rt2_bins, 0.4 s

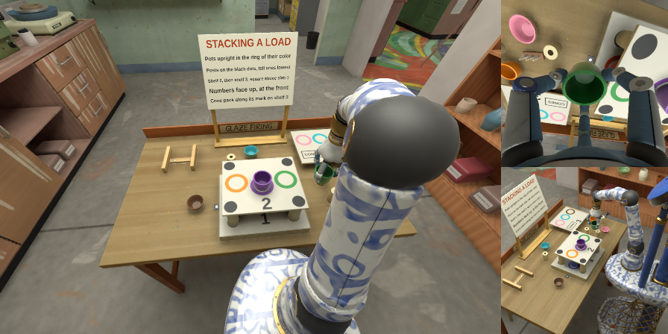R 425 -155 216, 1 -1 -100, 28 96 0, 57, tips 0 -36 146, 32 18 146, -32 18 146. Base. Head -6 49. Camera 17 143 738, 66 -7 -75, -10 -99 0

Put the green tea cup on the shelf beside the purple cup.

0 146 197 136 128 127 140 180 128 128 128 128 128 128 127 127 127 128 128 128 128 128
